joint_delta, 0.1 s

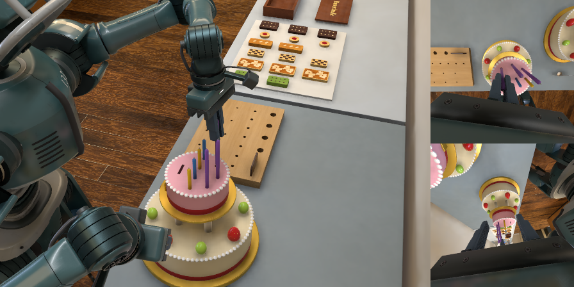R joints 89 73 -64 112 -53 86 -45, 379 -228 1193, 0 62 -79, -100 0 0, 60. L joints 108 30 -85 102 -77 96 -124, 436 76 1178, 13 -5 -99, -32 -95 0, 7. Torso joints 457. Base. Camera 586 -682 1822, -15 74 -66, 98 20 0

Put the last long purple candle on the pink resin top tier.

L494502497505495495503497 B500500500
